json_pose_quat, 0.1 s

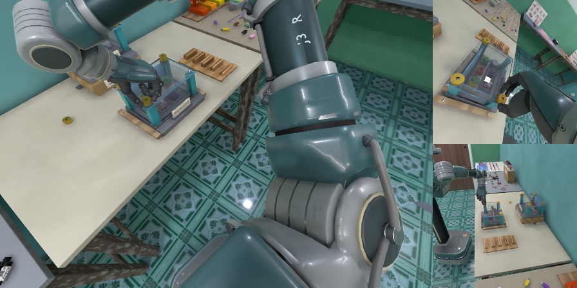R 498 -145 121, 1 0 -100, 9 -100 0, 21, tips 13 28 125, 24 63 125, 6 63 125, -10 41 61, -21 40 55. Base. Head -41 57. Camera 106 -48 454, 41 -36 -84, -65 -76 0
{"arm": {"position": [0.498, -0.145, 0.121], "rotation": [0.001, -0.999, -0.047, -0.003], "gripper": 0.021, "thumb": [0.013, 0.028, 0.125], "index": [0.024, 0.063, 0.125], "middle": [0.006, 0.063, 0.125], "ring": [-0.010, 0.041, 0.061], "little": [-0.021, 0.040, 0.055]}, "base": [0.000, 0.000, 0.000], "head": [-0.714, 0.991]}

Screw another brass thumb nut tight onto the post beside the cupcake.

{"arm": {"position": [0.498, -0.145, 0.122], "rotation": [0.004, -0.998, -0.065, -0.001], "thumb": [0.013, 0.027, 0.124], "index": [0.023, 0.063, 0.126], "ring": [-0.010, 0.041, 0.060]}}
